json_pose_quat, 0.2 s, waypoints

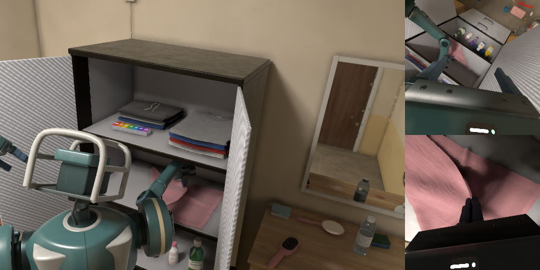R 560 -512 882, 20 -15 -97, -12 -98 13, 3. L 364 187 1213, 11 -62 -78, 61 66 -44, 110. Camera -732 6 1799, 83 -38 -41, -38 -92 8
{"right": {"position": [0.560, -0.512, 0.882], "rotation": [0.071, 0.990, -0.054, 0.105], "gripper": 0.003}, "left": {"position": [0.364, 0.187, 1.213], "rotation": [0.155, 0.290, 0.897, -0.294], "gripper": 0.110}}

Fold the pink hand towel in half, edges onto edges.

{"right": {"position": [0.521, -0.524, 0.888], "rotation": [0.104, 0.978, -0.103, 0.145], "gripper": 0.000}, "left": {"position": [0.363, 0.187, 1.213]}}
